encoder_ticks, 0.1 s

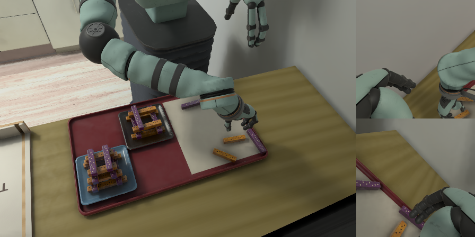R joints 77 36 -66 68 121 -67 -24, 568 -36 922, -1 0 -100, 15 99 0, 33, tips 12 17 104, 18 62 105, 4 63 105. L joints 120 34 -75 91 114 -108 118, 490 -50 1186, 0 0 -100, -100 0 0, 81, tips 13 10 103, 18 -89 104, 3 -89 105. Torso joints 259. Camera 858 -378 1497, -53 28 -80, 42 91 5
2924,2456,1293,2825,3430,1283,1773,33,12,17,104,18,62,105,4,63,105,3411,2434,1192,3084,3347,823,3388,81,13,10,103,18,-89,104,3,-89,105,259

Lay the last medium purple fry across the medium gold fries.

2953,2340,1301,2664,3422,1283,1733,33,12,17,104,18,62,105,4,63,105,3411,2434,1192,3084,3347,824,3388,81,13,10,103,18,-89,104,3,-89,105,259
